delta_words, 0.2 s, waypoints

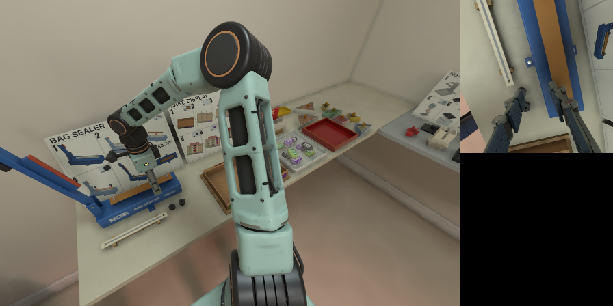R -276 553 429, -1 100 1, -54 -1 84, 44. Base. Camera 673, 0 68 74, 100 0 0

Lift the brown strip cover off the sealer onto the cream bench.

R left 37 up 9 away 20 B500500500
